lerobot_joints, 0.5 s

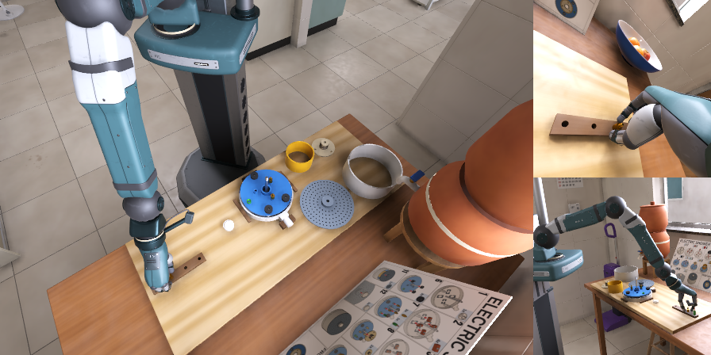R joints -13 67 87 -10 -4, 670 157 42, 1 -4 -100, 96 28 0, 9, tips 15 30 124, 15 64 126, 7 44 75. Torso joints 728. Base. Camera 732 419 748, -51 -10 -86, -23 97 2
{"j1.pos": -13.2, "j2.pos": 66.6, "j3.pos": 86.9, "j4.pos": -10.3, "j5.pos": -3.6, "grip.pos": 9, "thumb_x.pos": 15.0, "thumb_y.pos": 29.9, "thumb_z.pos": 124.1, "index_x.pos": 15.3, "index_y.pos": 64.3, "index_z.pos": 125.6, "middle_x.pos": 6.6, "middle_y.pos": 43.5, "middle_z.pos": 74.7, "t1.pos": 728.1, "forward.pos": 0.0, "left.pos": 0.0, "turn_left.pos": 0.0}

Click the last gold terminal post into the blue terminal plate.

{"j1.pos": -13.2, "j2.pos": 66.6, "j3.pos": 87.1, "j4.pos": -10.5, "j5.pos": -3.7, "grip.pos": 4, "thumb_x.pos": 15.0, "thumb_y.pos": 30.4, "thumb_z.pos": 124.2, "index_x.pos": 16.4, "index_y.pos": 53.4, "index_z.pos": 126.0, "middle_x.pos": 6.6, "middle_y.pos": 43.5, "middle_z.pos": 74.8, "t1.pos": 728.0, "forward.pos": 0.0, "left.pos": 0.0, "turn_left.pos": 0.0}
